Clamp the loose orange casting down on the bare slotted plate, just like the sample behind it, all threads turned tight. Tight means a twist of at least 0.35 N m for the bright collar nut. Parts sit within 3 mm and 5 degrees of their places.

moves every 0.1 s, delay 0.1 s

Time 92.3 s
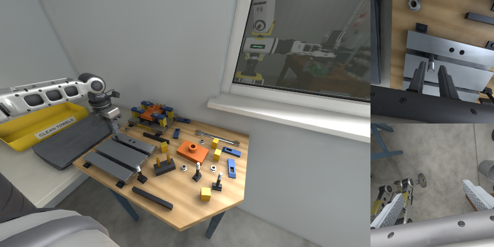C538 R616563236500600500586500450110e612534169 L420584354499600501590501457024e382530292

L521469477499502500504
L528484469499502500500
L531498465500503500500
L532507464500503500500
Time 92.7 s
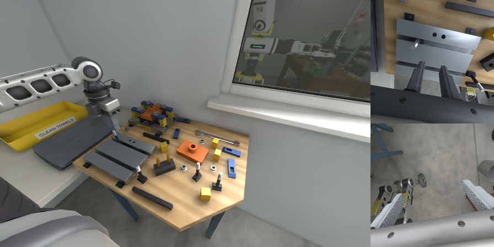C538 R616563236500600500586500450110e612534169 L431576341499600501589501454028e381529289

L533510464499503499500
L533511464499503499500
L533511463499503500500
L533511463499503500500
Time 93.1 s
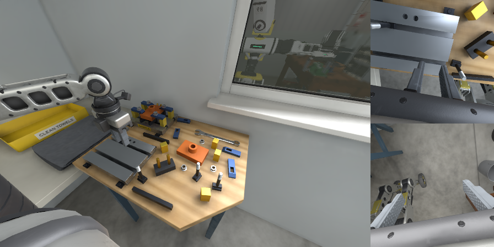C538 R616563236500600500587500450110e612534169 L445580325499600500587501450028e382529291

L532510465500503499500
L526508471500502499500
L519506478
L510503489499501500500
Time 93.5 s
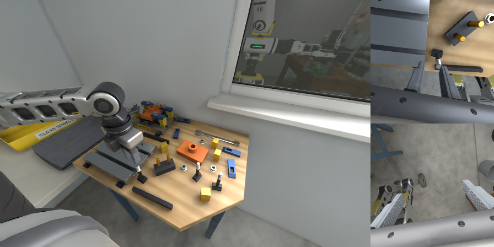C538 R616563236500600500587500450110e612534169 L456584313500600501585501448028e386531297

L503501497
L500500500
hold
L500502500
L500511500
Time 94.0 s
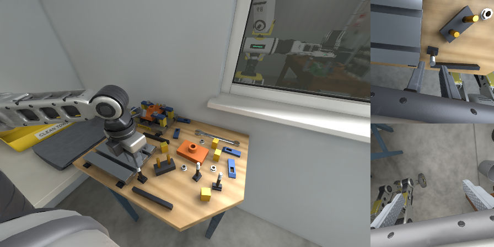C538 R616563236500600500587500450110e612534169 L457584312500600500585500447028e386531298

L500522500
L500533500
L500539500
L500531500
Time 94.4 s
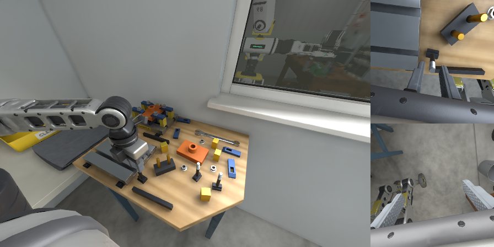C538 R616563236500600500587500450110e612534169 L457595312499600499585500447028e387533299

L500517500
L500506500
hold
L500500500
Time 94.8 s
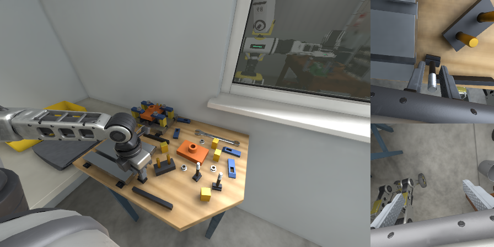C538 R616563236500600500586500450110e612534169 L457602312499600500585500447028e387534299

L500500500500500500472
hold
hold
hold
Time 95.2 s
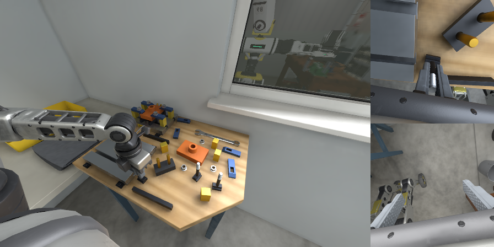C538 R616563236500600500586500450110e612534169 L457602312500600500585500447011e387534299

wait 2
L500485500
L499471501
L489466506500499500500
L477468511
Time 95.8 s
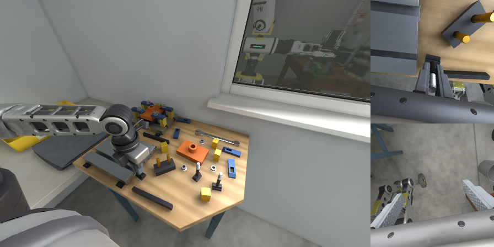C538 R616563236500600500586500450110e611534169 L455592313500600500585500447011e385532296

L465476517500498500500
L457485521500498500500
L453492523500498500500
L452495524500498500500e489496470
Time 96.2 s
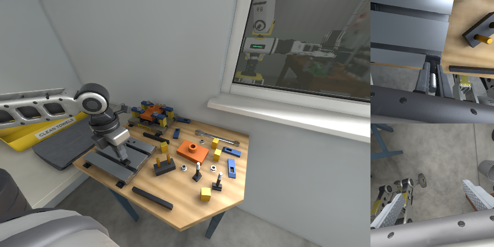C538 R616563236500600500587500450110e612534169 L438585321500600499586499450011e378527281

L452498524501498501500
L452500523501497501500
L451501523
L451502524500498500500
